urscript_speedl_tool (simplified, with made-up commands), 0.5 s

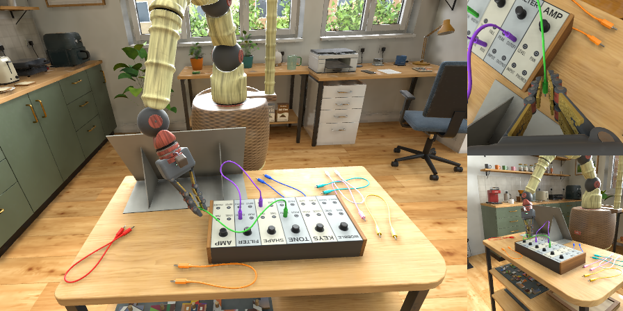R -120 502 612, 37 91 -18, -77 20 -61, 10. Base. Camera 576, -2 48 88, 100 4 0

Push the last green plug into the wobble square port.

speedl(in_tool([0.086, -0.062, -0.188, 0.06, -0.01, -0.17]), a=5)
rq_move(242)
set_base([0.000, 0.000, 0.000])
